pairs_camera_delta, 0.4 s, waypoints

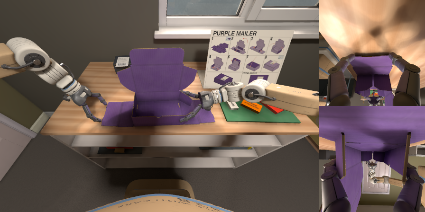R 94 -1 551, -93 24 29, 0 77 -64, 126, tips 0 -86 139, 0 81 140. L -279 24 564, 36 59 72, -3 -76 65, 84, tips 0 51 146, 0 -50 148. Base. Head 0 50. Camera 472, 0 -64 -77

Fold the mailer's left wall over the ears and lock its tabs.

R: position x=-2 y=+0 z=+0 rotation rx=-0.1 ry=+0.3 rz=+0.3 thumb thumb_x=+0 thumb_y=+12 thumb_z=+6 index index_x=+0 index_y=-19 index_z=+7 | L: position x=+14 y=+8 z=+10 rotation rx=+0.5 ry=-1.1 rz=+0.2 grip=-2 thumb thumb_x=+0 thumb_y=-1 thumb_z=+0 index index_x=+0 index_y=+1 index_z=+0 | base forward=+0 left=+0 turn_left=+0.0 | head pan=-0.2 tilt=+0.0
